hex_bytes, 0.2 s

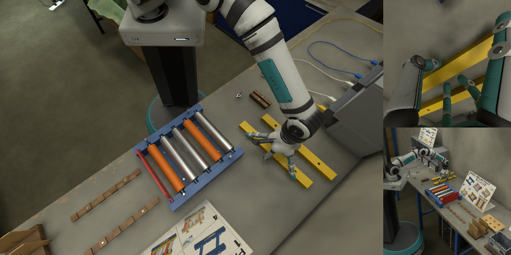R 281 689 226, 3 100 3, 78 -4 63, 50, tips 0 -33 147, 113 -37 129, 19 27 147, -19 26 147, -110 -35 132. Camera 721, -6 90 44, 100 7 0

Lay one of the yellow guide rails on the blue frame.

8007FD85E800800800BDC8008537FE8008008007D47B87F782C7B57FF800800800
